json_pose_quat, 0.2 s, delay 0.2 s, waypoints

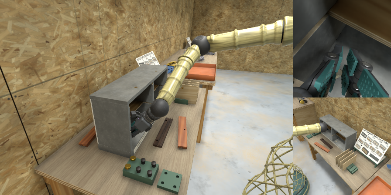R 915 -18 102, 70 2 -71, 3 -100 0, 10. Base. Camera 695 654 632, 16 -90 -42, -99 -17 -1
{"arm": {"position": [0.915, -0.018, 0.102], "rotation": [0.007, -0.925, -0.016, -0.381], "gripper": 0.010}, "base": [0.000, 0.000, 0.000]}

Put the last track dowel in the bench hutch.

{"arm": {"position": [0.916, -0.017, 0.094], "gripper": 0.000}}
